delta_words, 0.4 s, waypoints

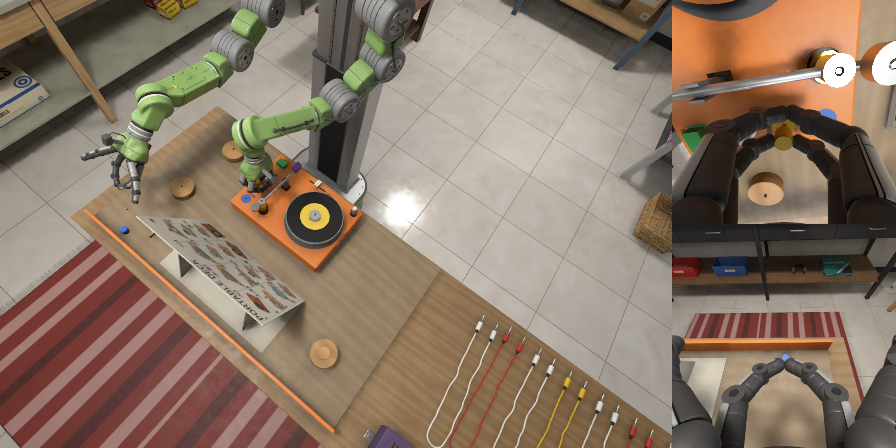R -522 896 520, -49 58 -65, -80 0 60, 126, tips 18 -98 131, 18 104 128, -18 7 145, -18 -7 146. L -147 1007 605, 1 100 0, -75 0 -67, 0, tips 19 8 142, 18 -3 139, -18 -16 145, -18 16 145. Base. Camera 1114, 9 90 43, 100 -10 0

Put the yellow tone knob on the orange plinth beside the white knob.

R right 0t500500500i500500499m500498500r500502499 L down 8 tipnear 1 ccw 1 open 6t500508503i500489505m500505499r500495499 B500501500
